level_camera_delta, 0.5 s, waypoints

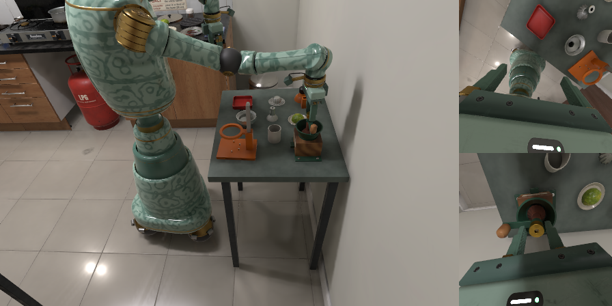R 244 614 862, 2 100 -1, -5 1 100, 38. L -94 489 1180, 0 100 0, 33 0 -94, 110. Base. Camera 1546, -5 67 74, 100 8 0

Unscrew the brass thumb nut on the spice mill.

R500500500500484500462 L500500500 B500500501
